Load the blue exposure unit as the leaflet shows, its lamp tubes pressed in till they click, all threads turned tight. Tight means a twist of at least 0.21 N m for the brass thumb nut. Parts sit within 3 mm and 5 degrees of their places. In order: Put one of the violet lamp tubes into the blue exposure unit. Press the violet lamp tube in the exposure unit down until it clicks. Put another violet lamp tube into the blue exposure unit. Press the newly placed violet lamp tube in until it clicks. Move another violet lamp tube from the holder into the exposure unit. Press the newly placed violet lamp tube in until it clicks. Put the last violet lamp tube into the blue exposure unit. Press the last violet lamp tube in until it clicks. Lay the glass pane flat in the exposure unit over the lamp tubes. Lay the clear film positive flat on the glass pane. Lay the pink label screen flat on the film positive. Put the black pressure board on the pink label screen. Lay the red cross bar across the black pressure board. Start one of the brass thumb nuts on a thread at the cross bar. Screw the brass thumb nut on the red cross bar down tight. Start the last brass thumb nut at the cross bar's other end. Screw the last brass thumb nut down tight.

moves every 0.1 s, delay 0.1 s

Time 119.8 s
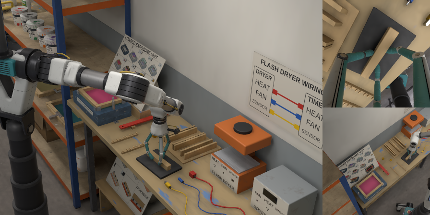C530 R506825689500600501422500437039t500487702i526520700m474520700e479697622

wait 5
R499499499
hold
hold
R501496501
R502491502
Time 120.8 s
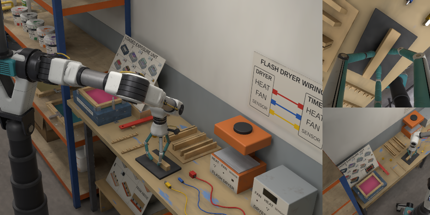C530 R506825689500600500422500437039t500491700i526523700m474523700e479697623

R503479503
R501464503
R496449506e488493483
R492439511
R484440523499501500500
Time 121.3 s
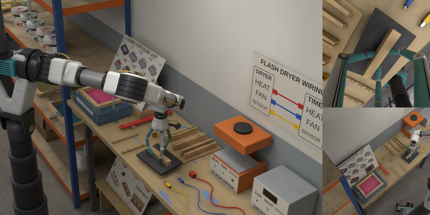C530 R507814690500600500422500437039t500492699i526524700m474524700e476695618

R476447535499501501500
R468460548499501501500
R464471555499501501500
R462478559499502501500
R461482560
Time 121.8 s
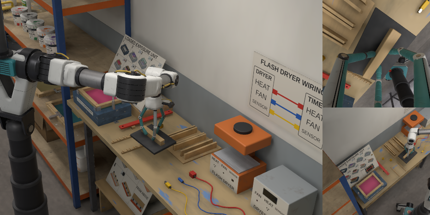C530 R498798703500600500421500438039t500492699i526524700m474524700e479696621

R460483560499502501500
R460483560
R459483560499501502500
R460482560
R460483560500502502500
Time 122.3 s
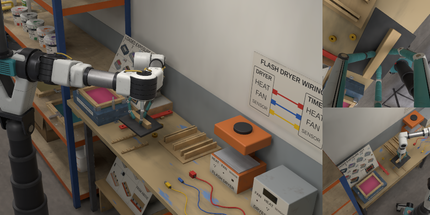C530 R483791727498600498420498440039t500492699i526524700m474524700e488704641

R460483560500502501500e513517564
R459485560e509515568
R459487560500501501500e505513570
R459490561500501501500e501513571
R459493560500502501500e497512570
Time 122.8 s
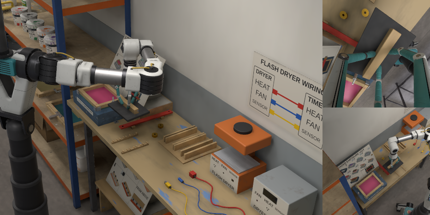C530 R467786751497600498419496442039t500492699i526524700m474524700e494711667

R459495560
R459496560500502500500
R458497561
R458497561500501501500
R458497561500501501500
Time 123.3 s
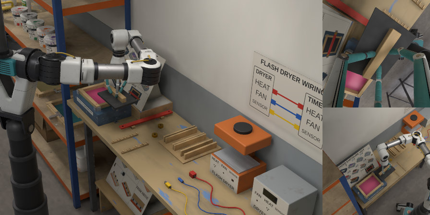C530 R452785775496600497418495443039t500492699i526524700m474524700e491716696

R459497560500502501500
R459498560
R460500560
R462507558500501500500
R467515553
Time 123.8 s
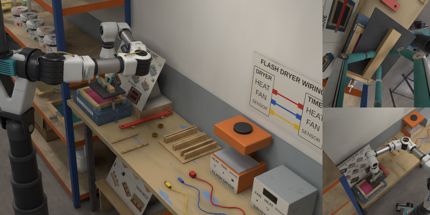C530 R436785799494600496417493445039t500492699i526524700m474524700e479718723

R478524540
R488528526501500500500
R496522512
R499512504
hold
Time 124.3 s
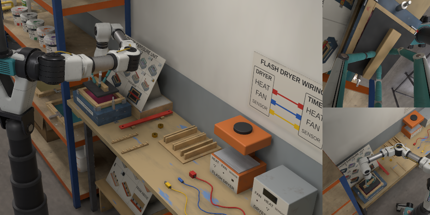C530 R428793815494600495417492446039t500492699i526524700m474524700e468722736

hold
hold
hold
R499504501499500501500
R500510501498499501500
R499515501
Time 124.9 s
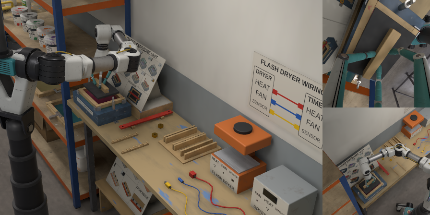C530 R428795815494600496417493445039t500492699i526524700m474524700e468723736

R499515501
R499514500
R499513499
R499512499
R499511499
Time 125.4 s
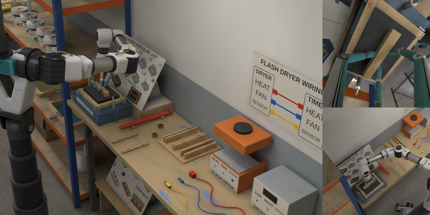C530 R428801816493600494417491445039t500492699i526524700m474524700e467726737

R498509499
R498507499
R498504499
hold
hold
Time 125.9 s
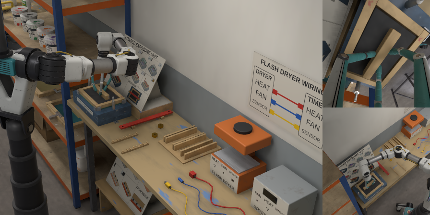C530 R428805816493600494417491445039t500492699i526524700m474524700e466728737

hold
Rt500491500i512507500m488507500
Rt500489499i522513501m479513501
Ri522512501m479513501
R499499499t500495500i520509498m479510498
Rt500501501i508499498m491499498
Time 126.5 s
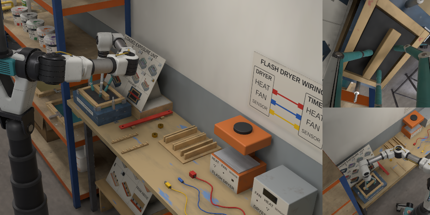C530 R428805816493600494417491445075t500482698i545535702m456535701e466728737

Rt500503501i503495499m497495499
Ri498494500m502494500
Rm502496500
Ri499498500
hold
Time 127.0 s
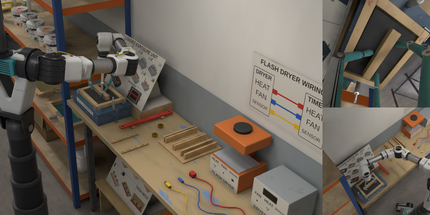C530 R428806816493600494417491445078t500485699i552531700m448531699e466728737

Rm500499500
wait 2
R499484499t500484500i496497499m505497500
R500468497500499500500i491494499m510494500
R506453487500496500500i490494500m511494500
R514450474501491500500i489494500m511494500
R524459458502479500500i489494500m510494500
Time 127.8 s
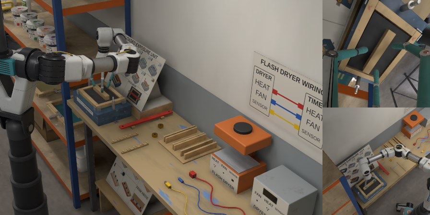C530 R429797814493600494418491443074t500469699i543525699m458525699e468725736

R531473447503468500500i490494500m510494500
R536488439503459500500i490494500m510494500
R538498437503454500500t500505499i495497499m505497499
R541505438503452500500t500517496i482489495m518489495e533492433
R543510441503452500500t500499500i498499500m502499500e528493433
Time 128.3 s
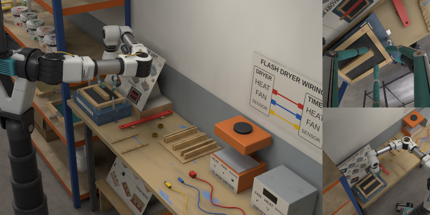C530 R444789791496600497459495409043t500476698i526515698m475515698e485719712

R548515448503452499500i502501502m498501502
R552520456503452499500i507504503
R557526467502452499500t500497501
R559532477502453498500
R556539486502457498500
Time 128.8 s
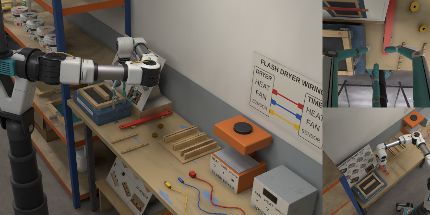C530 R463796775498600499516499401050t500469699i527516699m473516700e491718693

R548545491502464498500
R534545495501475498500
R520541497
R509528498
R502515499
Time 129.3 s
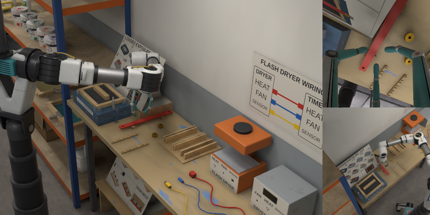C530 R480813772500600499553500415050t500468700i527516699m473516700e492721686

hold
hold
hold
hold
R501505501501499500500
R502512503
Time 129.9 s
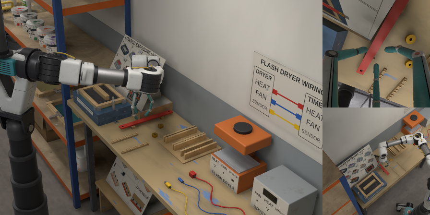C530 R480816772500600500553500415050t500468700i527516699m473516700e491723686

R502519503
R501522502
R499522500
R498520500
R497514501
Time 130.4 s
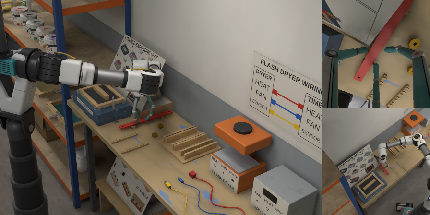C530 R481824773500600500554500416050t500468700i527516699m473516700e491725688

R496508503
R496503503
hold
hold
hold
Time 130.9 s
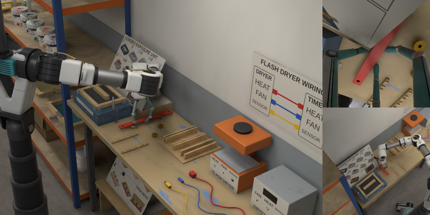C530 R480827774500600500554500416050t500468700i527516699m473516700e490727689

Rt500514500
Rt500513501
Rt500513500
Rt500514499
Rt500517497
Rt500519496
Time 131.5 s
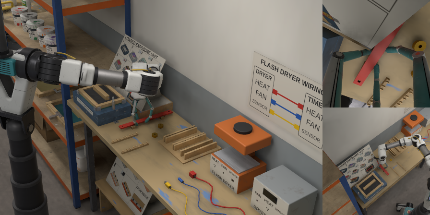C530 R480827775500600501554500416044t500481701i527518700m473518700e490727690

Rt500521493
Rt500521492
Rt500518493
hold
hold
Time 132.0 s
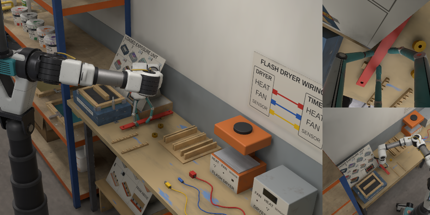C530 R480827775500600500554500416044t500488700i528524700m473524700e490727690

R499496500
R499491499
R498479496
R498464492500501500500
R497448487500503500500
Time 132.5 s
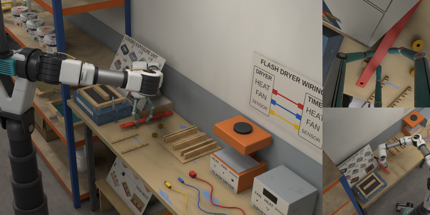C530 R480824774500600500554500416044t500488699i528524700m473524700e490726689

R495436485500506501500e507475480
R491430485499515501500e507472480
R486429488499524501500
R474434497498532501500
R462442507498536501500
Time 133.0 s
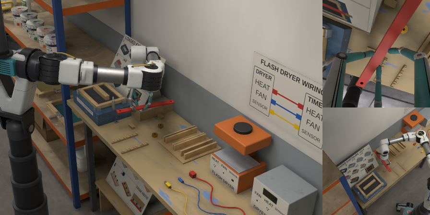C530 R478800769499600500539501408044t500489699i528524700m473524700e493717682

R450458520497538500500
R443474531497539500500
R441487540497539500500
R442493547498540500500
R446496551498539500500
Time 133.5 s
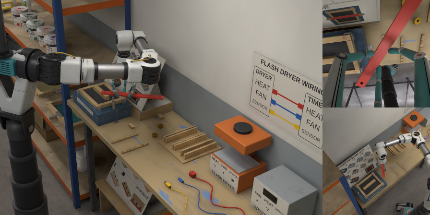C530 R458787778498600498488498401044t500489699i528524700m473524700e491715694

R449498554498539499500
R452500557497539499500
R454501559497539499500
R456502561498538499500
R457503560498536499500
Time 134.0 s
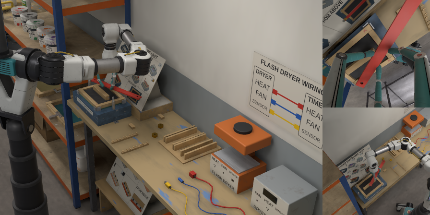C530 R439787800496600495439494421044t500489699i528524700m473524700e480718721

R459505558499528499500
R461507552499520499500
R467511540
R475514527
R485511514
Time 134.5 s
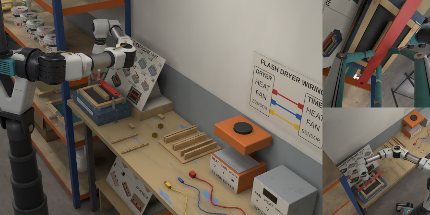C530 R424790821496600494417493444044t500489699i528524700m473524700e463720742

R492506506
hold
hold
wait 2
R498501499500501500500
R498503499
